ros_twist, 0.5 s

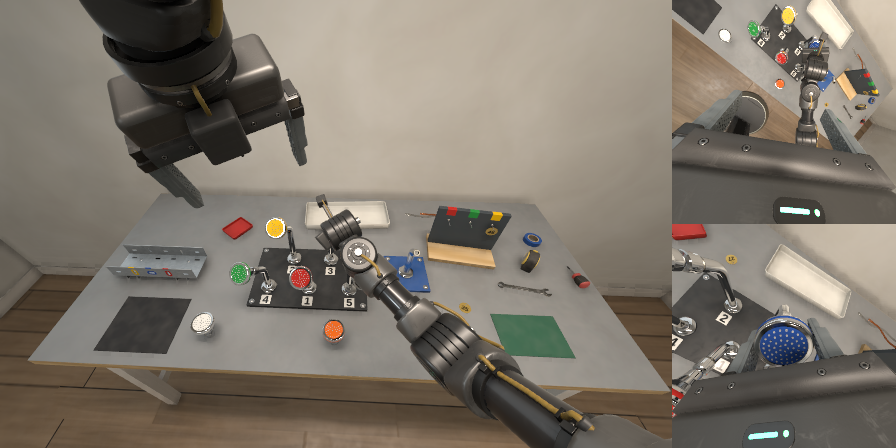R 702 41 251, 69 13 -71, 56 -71 42, 64. L 377 113 670, 38 0 -93, 44 -88 18, 110. Base. Head 3 45. Camera 131 5 840, 71 3 -70, 5 -100 0

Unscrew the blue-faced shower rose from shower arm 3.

right_twist: {linear: {x: 0.000, y: 0.000, z: 0.001}, angular: {x: -1.44, y: -0.26, z: 1.46}}
right_gripper: {position: 0.054}
left_twist: {linear: {x: 0.000, y: 0.000, z: 0.000}, angular: {x: 0.00, y: 0.00, z: 0.00}}
left_gripper: {position: 0.110}
cmd_vel: {linear: {x: 0.000, y: 0.000}, angular: {z: 0.000}}
head: {pan: 0.00, tilt: 0.00}
